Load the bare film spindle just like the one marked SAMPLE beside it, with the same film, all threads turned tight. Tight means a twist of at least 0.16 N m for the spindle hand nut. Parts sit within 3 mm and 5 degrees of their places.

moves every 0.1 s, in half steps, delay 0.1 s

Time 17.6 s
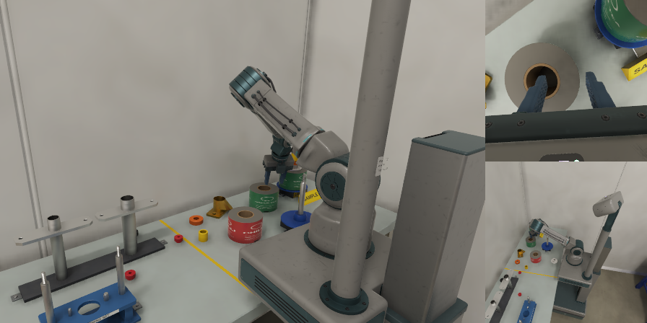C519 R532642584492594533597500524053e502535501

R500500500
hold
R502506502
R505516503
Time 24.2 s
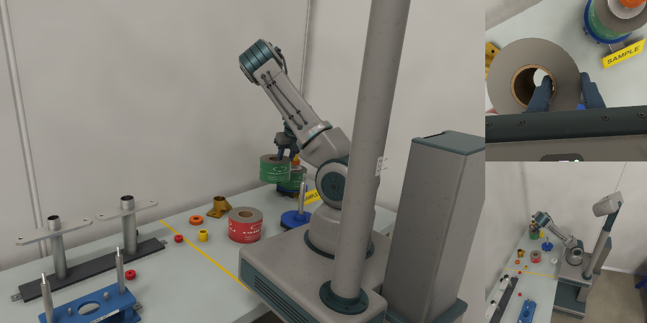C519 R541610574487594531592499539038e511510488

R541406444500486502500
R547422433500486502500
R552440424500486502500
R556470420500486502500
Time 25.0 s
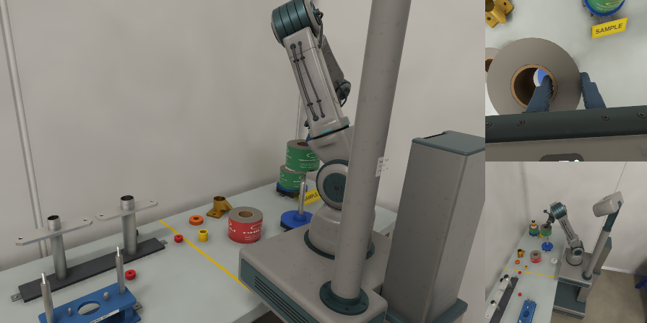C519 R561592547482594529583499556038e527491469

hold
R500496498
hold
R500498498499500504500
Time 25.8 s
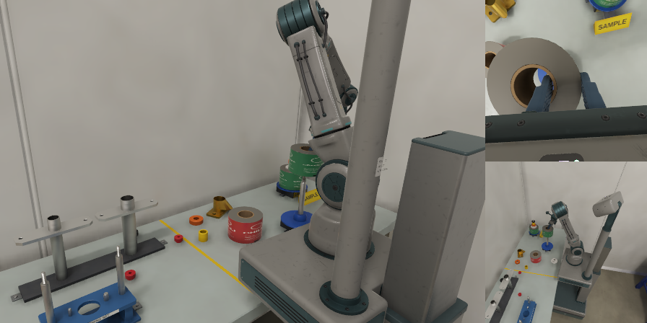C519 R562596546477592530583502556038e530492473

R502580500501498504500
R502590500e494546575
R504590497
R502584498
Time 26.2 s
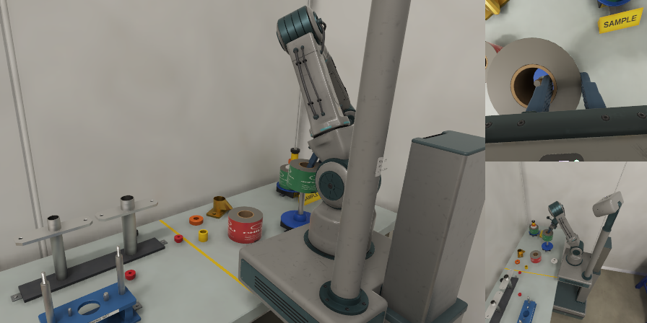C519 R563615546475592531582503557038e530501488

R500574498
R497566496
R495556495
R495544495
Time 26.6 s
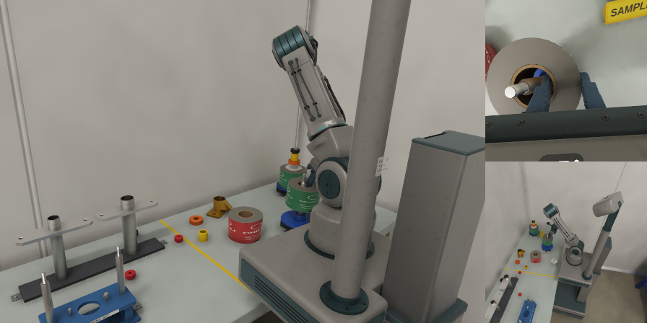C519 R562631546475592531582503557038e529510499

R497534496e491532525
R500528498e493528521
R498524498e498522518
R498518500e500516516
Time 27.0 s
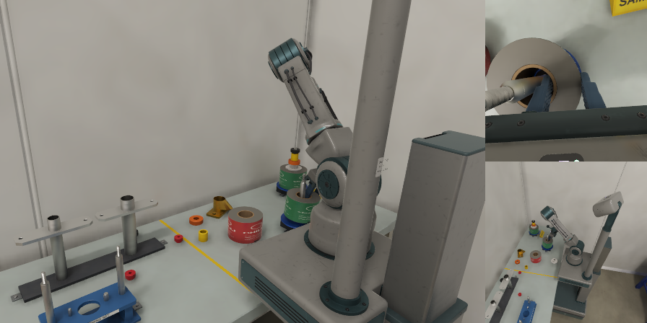C519 R562640545475592530582503557038e528517504

R498510500e501510510
Re505504503
hold
hold
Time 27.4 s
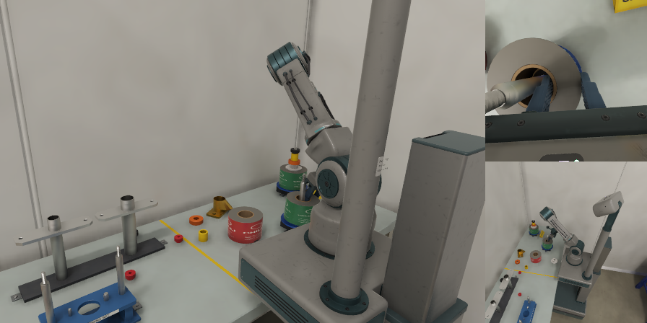C519 R562641545475592530582504557038e527518505

R498506500502500502510
R498506500502500502505
hold
R495506497502500500500
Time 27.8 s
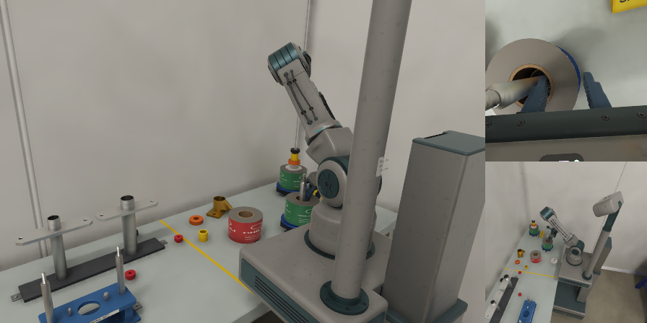C519 R562641545475592530582504557043e528518505

R498504498
R501494496
R507480491
R512458484
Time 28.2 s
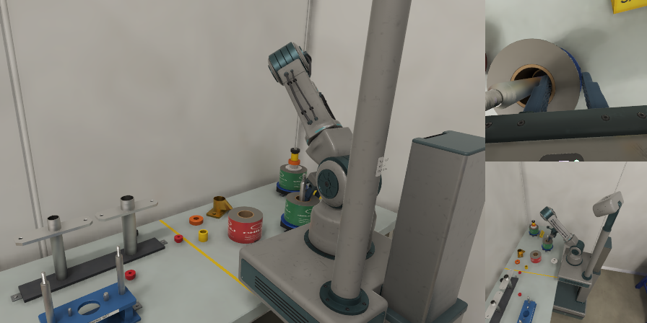C519 R562641545475592531582504556043e528516504

R513444476500496500540
R503440461501488504540
R487444447503478508537
R462452430503468510500
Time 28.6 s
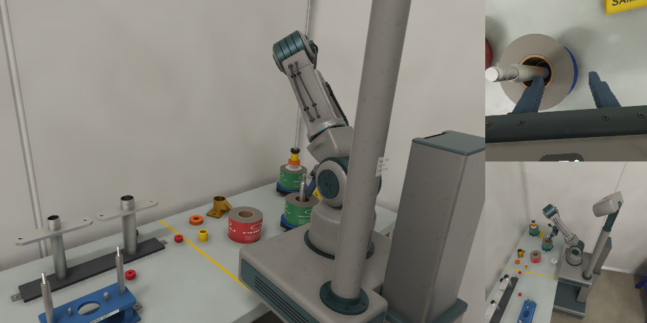C519 R565630540472591530579504561085e532505495

R467472434503464510500
R472490445502464512500
R473498449502464512500
R471502449504464512500
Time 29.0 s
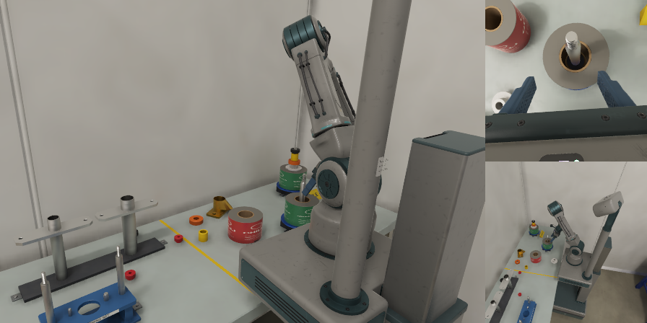C519 R558624526458588524561507579086e537500491

R473506453503464510500
R476510455501464510500e507514519
R478510455502464512500e505518524
R478512459504464512500
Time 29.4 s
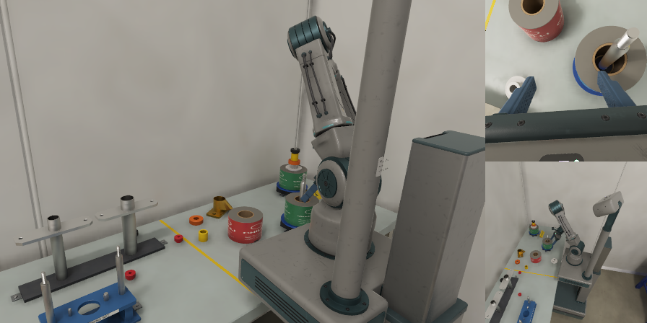C519 R552626516446583513537509593086e539503494

R480514460503466510500
R478516459503466510500
R478518459503464510500
R480520458504464512500
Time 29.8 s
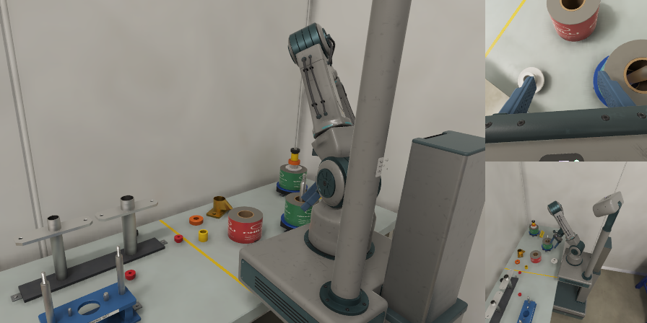C519 R548629507438579500511508599086e540507499

R480522458502464512500
R480524458501466510500
R480526458503466510500
R480530454503464510500
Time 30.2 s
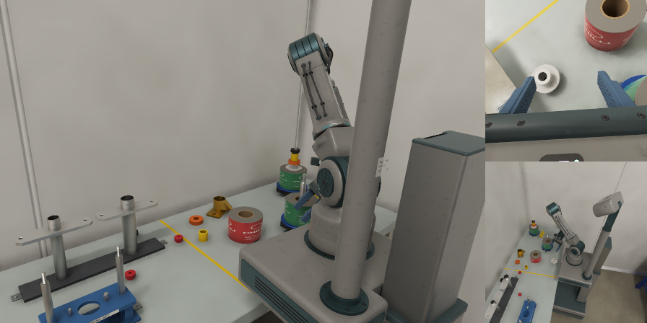C519 R543634498434574484484506598086e541513505

R478536455503464510500e487546534
R475546453503466510500e483556539
R475554453503472508500e485560538
R483548464503480506500e490554530
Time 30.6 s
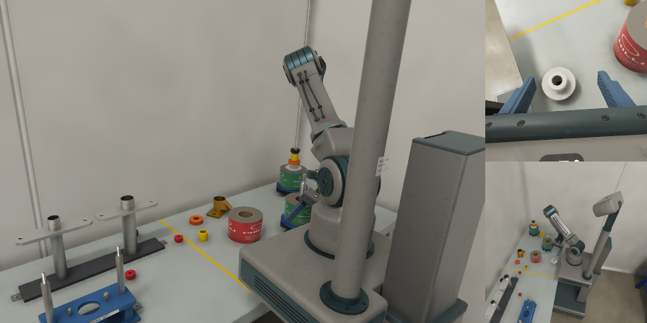C519 R538642488435569469459502591086e538524513

R489536477
R495520491500496500500
hold
hold
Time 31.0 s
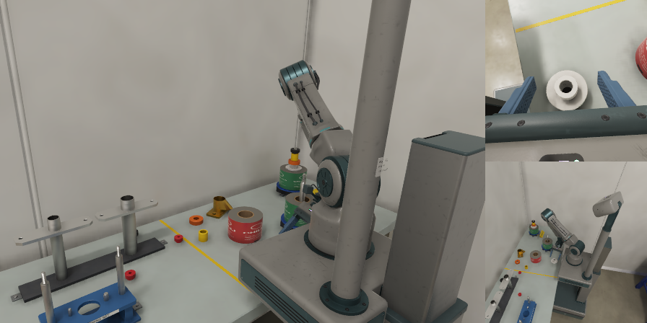C519 R536649484436568465452500588086e537530516

R500500500
R500504500500500500472
R495516495
R493530491500500500469
R495536495
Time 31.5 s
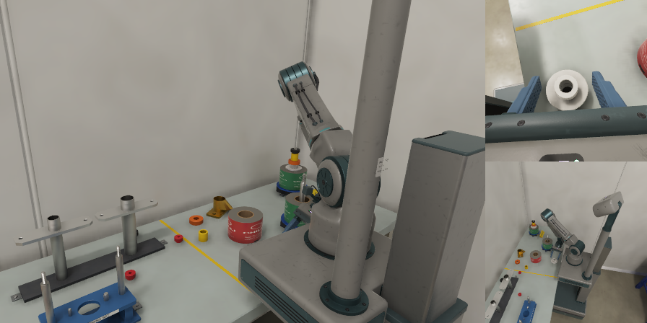C519 R536651483436568465452500588055e537533518

R498532498
R500518500
hold
hold
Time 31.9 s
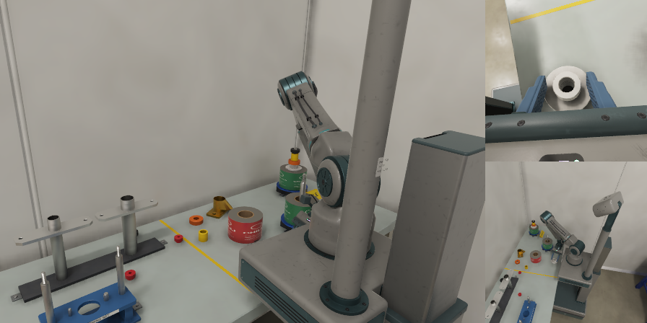C519 R535657482436568465452500588055e537538520

R500500500
R500500500500500500465
hold
hold
hold
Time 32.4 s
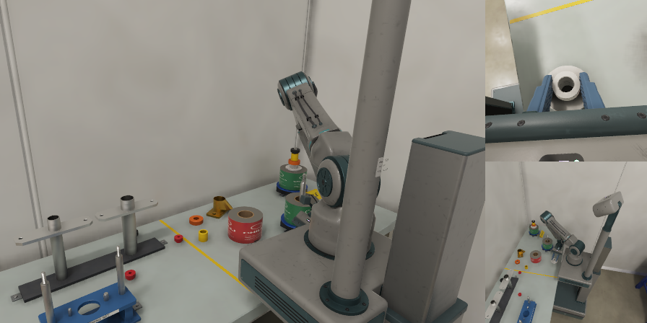C519 R535657482436568465452500588036e537538520

R500498502
R499482506
R496462515500502500500
R492442529500512500500
R490430544500524500500
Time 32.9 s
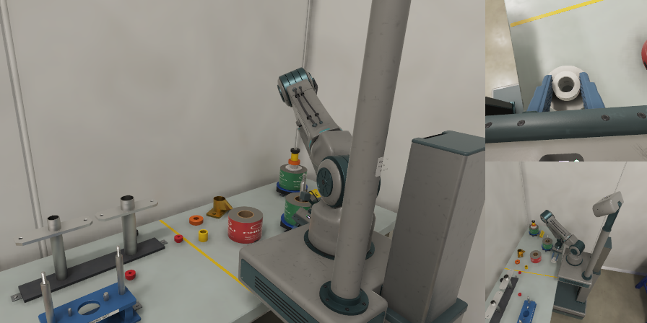C519 R535651485435568466454500589036e537529516

R489426554500532502500e508422453
R488426556500536502500e507426449
R488428558500538502500e509428446
R492430558500538502500e510432442
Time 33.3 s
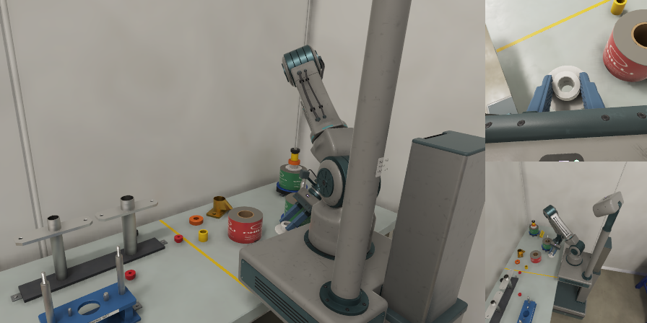C519 R532636496429568483476500597036e539513505

R496434557500536500500
R496436557500536500500
R499436555500536502500
R504436556500538502500
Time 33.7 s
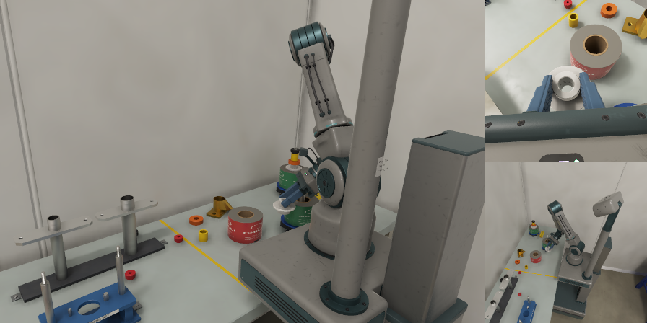C519 R531621509427568503504500600036e541499491

R508436555500538500500
R512436555500536500500
R521438554500536500500
R534440554500538500500
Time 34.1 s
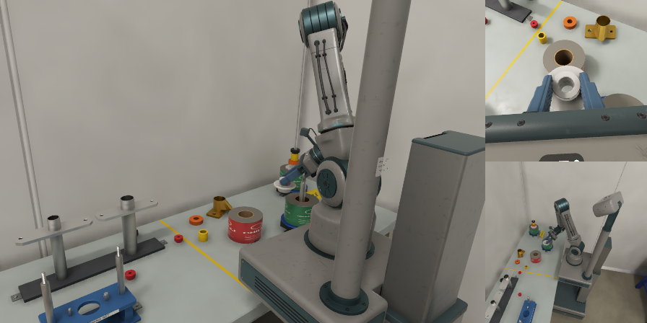C519 R533608521430568522531500595036e545489475

R551450548502538500500
R564464542502536500500
R572488541500534502500
R570508541500532500500
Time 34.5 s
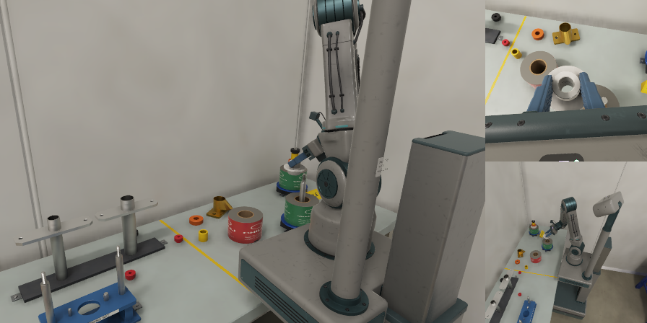C519 R544598531439568541556500583036e550486469

R554514537500524500500
R532512530500516500500
R512506516500510500500
R503502506
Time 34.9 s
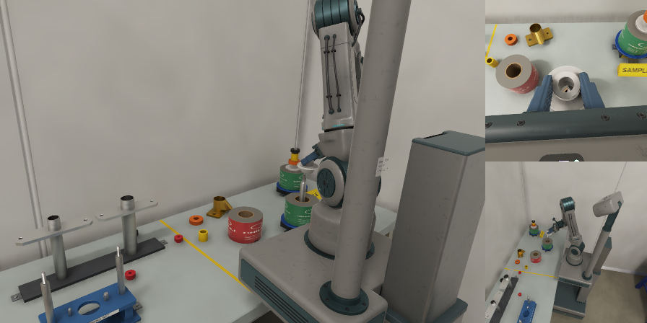C519 R554601538446568550568500573036e549489474

hold
hold
R493506507
R487514512e483512523
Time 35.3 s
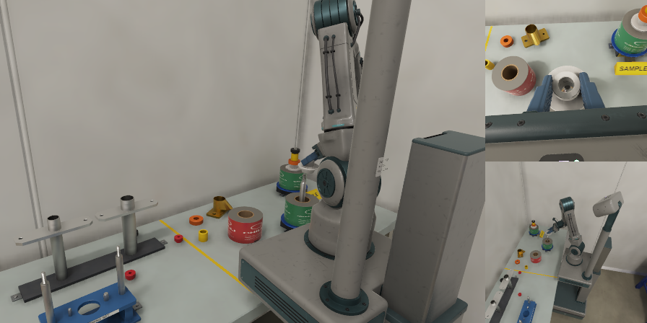C519 R554601539447568550569500572036e549489475

R487524512
R493532507
R498542502
R500554500
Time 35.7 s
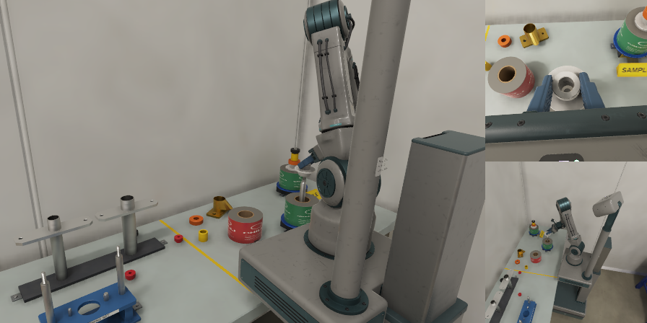C519 R552607541447568550569500573036e546494483

R500568500
R500578500
R500580502502500498500
R500574502
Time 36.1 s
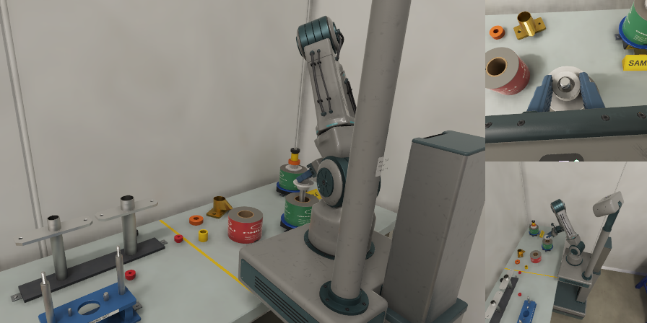C519 R552622540447568550569501573036e544506499

R500556502
R501538504
R500518502e494522517
R500506502
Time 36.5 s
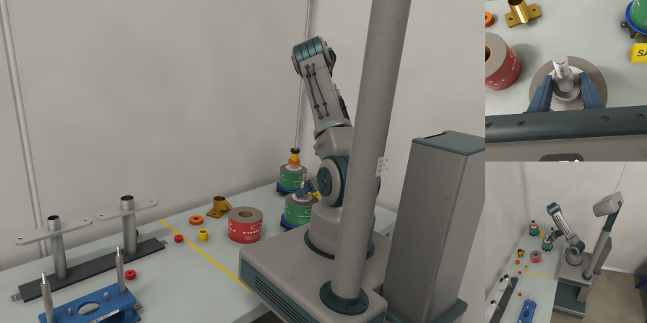C519 R552633540447568550569500573036e544514507

hold
hold
R500504502500500500517
hold
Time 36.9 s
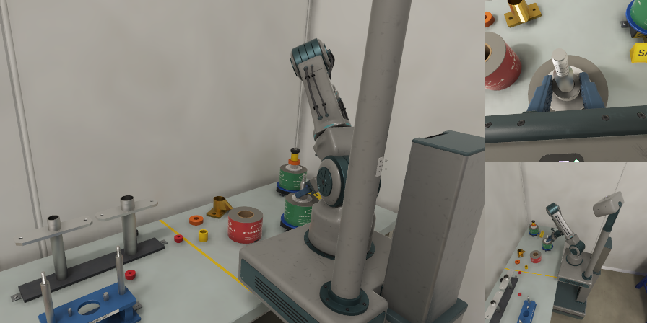C519 R552633540447568551569500573042e544515507

R500502502
hold
R505492493
R514480484
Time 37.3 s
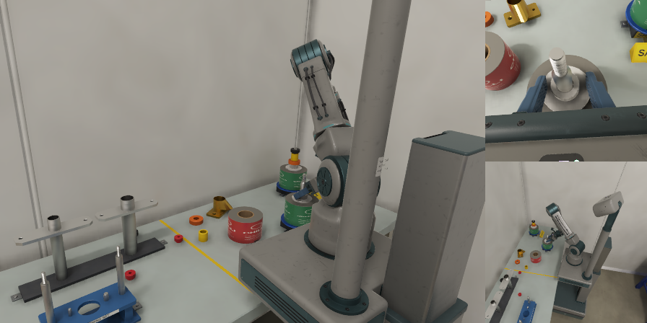C519 R552633540446568550569500573053e544514507

R507458489498498498535
R483434508497496496500
R451428525495494495500
R425438528495492493500
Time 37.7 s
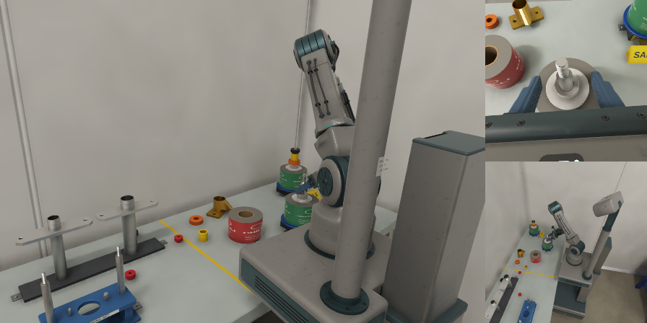C519 R551623540447569549567500574088e542502495

R409458529495490491500
R398476524495490491500
R394494519495490493500
R393506513495490493500
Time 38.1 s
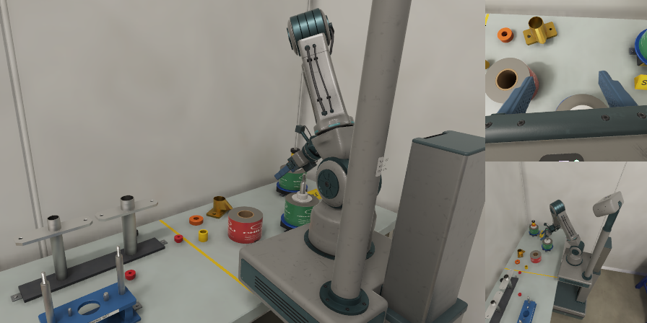C519 R530615546448575542562499579088e533496483

R394518508493490491500e445510485
R394526504495490491500e440518492
R395534500495490491500e443524498
R399540498495490491500e446528501
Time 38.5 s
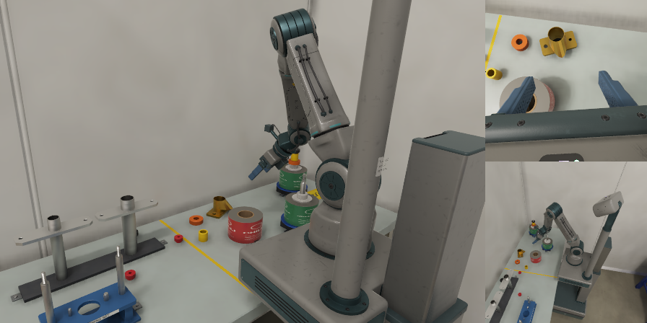C519 R507620547451580535555498583088e521499481

R403546497495490491500e444534504
R402550495493490493500e442538506
R404554493493490493500
R408556490495490491500
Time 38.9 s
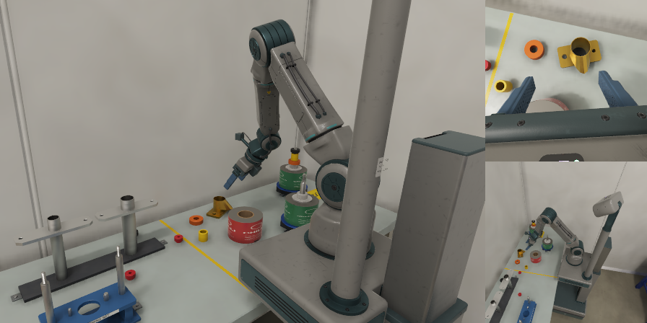C519 R486630546454584527549499587088e509508482

R412560490495490491500
R414564490495490493500
R420568491495492493500
R426568490497492494500
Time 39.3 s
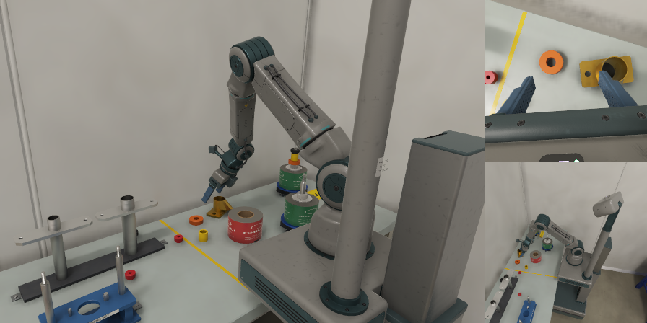C519 R467643543457588520542500591088e498519484

R442562492497494496500
R463548495497496496500
R484530500
R494512501
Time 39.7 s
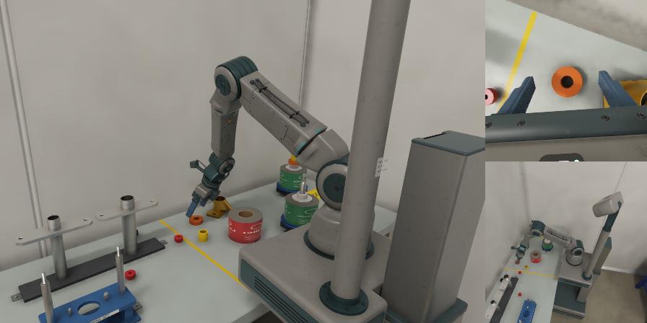C519 R456656542460590517539500592088e492529486

hold
R500498500
hold
R500508500500500500485
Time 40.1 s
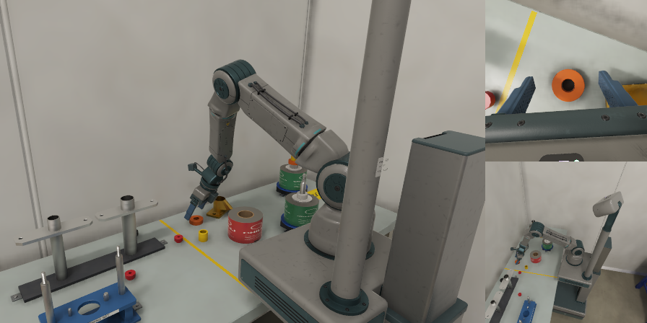C519 R456656542460590517539500592088e492529486

R502522502
R502532502500500500496e487528508
R500534502
R500524500
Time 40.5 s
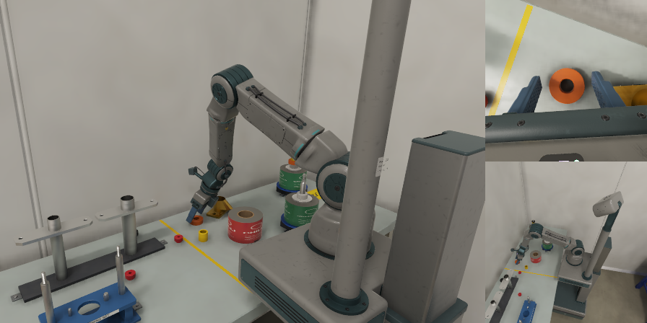C519 R456662542460590517539500592070e490534488

R502512500
hold
hold
R500500500500500500466
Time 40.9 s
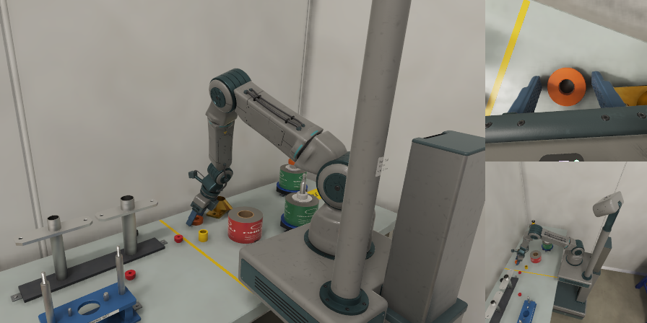C519 R456664542460590517539500592070e489535488

hold
hold
hold
R500496500
R504478499
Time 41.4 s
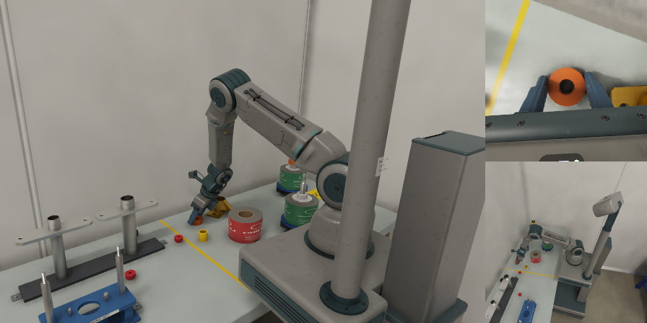C519 R456664542460590517539500592050e489535488

R510456497500502500500
R525432494500514500500
R542416494500526500500
R555408492500534500500
